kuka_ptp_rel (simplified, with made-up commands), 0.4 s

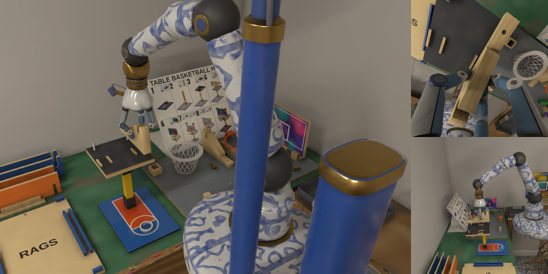R joints -24 20 -9 102 7 58 100, 481 137 1055, -2 5 -100, 3 -100 -5, 16, tips 0 -22 146, 6 11 141, -5 12 141. Torso joints 584. Base. Camera -461 493 1657, 72 -45 -53, -52 -85 1

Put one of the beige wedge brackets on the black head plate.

PTP_REL {A1 0.06, A2 0.72, A3 0.08, A4 0.87, A5 0.22, A6 -1.58, A7 -0.24}
GRIP(1.0)
